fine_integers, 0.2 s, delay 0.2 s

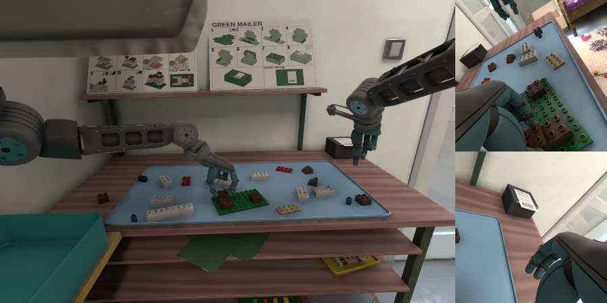R 377 -608 131, 0 -2 -100, 73 -68 1, 49, tips 15 15 124, 24 79 126, 7 79 126, -10 40 66. L 369 -184 41, -1 0 -100, -25 97 1, 27, tips 15 -25 124, 24 -67 125, 6 -67 125, -10 -43 56. Base. Camera -257 -168 399, 94 -5 -34, -6 -100 -3
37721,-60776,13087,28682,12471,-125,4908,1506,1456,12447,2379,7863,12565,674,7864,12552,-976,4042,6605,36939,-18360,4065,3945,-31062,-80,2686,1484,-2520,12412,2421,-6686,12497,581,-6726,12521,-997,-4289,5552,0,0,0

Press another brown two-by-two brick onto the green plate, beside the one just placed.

37705,-60710,13070,28686,12473,-118,4902,1516,1477,12447,2424,7915,12570,671,7859,12556,-988,3988,6526,36742,-18379,3584,3949,-31063,-80,1209,1559,-3949,12091,2350,-6034,12320,615,-5965,12232,-994,-4249,5575,-14,-1,0
